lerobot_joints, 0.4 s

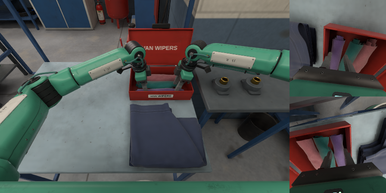R joints 90 40 -100 93 -83 70 -39, 627 -168 71, 0 21 -98, -100 0 0, 40. L joints 71 18 -73 85 -105 87 -26, 628 -5 69, 1 -21 -98, 100 1 1, 40. Torso joints 611. Base. Head 0 50. Camera 133 -1 577, 64 0 -77, 0 -100 0
{"right_j1.pos": 89.5, "right_j2.pos": 39.9, "right_j3.pos": -100.1, "right_j4.pos": 93.1, "right_j5.pos": -83.3, "right_j6.pos": 69.9, "right_j7.pos": -39.0, "right_grip.pos": 36, "left_j1.pos": 70.5, "left_j2.pos": 18.3, "left_j3.pos": -73.2, "left_j4.pos": 85.3, "left_j5.pos": -104.9, "left_j6.pos": 87.1, "left_j7.pos": -26.4, "left_grip.pos": 36, "t1.pos": 611.3, "forward.pos": 0.0, "left.pos": 0.0, "turn_left.pos": 0.0, "pan.pos": -0.1, "tilt.pos": 50.0}

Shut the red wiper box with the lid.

{"right_j1.pos": 93.1, "right_j2.pos": 40.3, "right_j3.pos": -99.9, "right_j4.pos": 93.5, "right_j5.pos": -80.5, "right_j6.pos": 72.3, "right_j7.pos": -39.1, "right_grip.pos": 36, "left_j1.pos": 72.7, "left_j2.pos": 18.3, "left_j3.pos": -71.1, "left_j4.pos": 86.1, "left_j5.pos": -103.1, "left_j6.pos": 90.3, "left_j7.pos": -25.8, "left_grip.pos": 36, "t1.pos": 608.9, "forward.pos": 0.0, "left.pos": 0.0, "turn_left.pos": 0.0, "pan.pos": -0.1, "tilt.pos": 49.9}
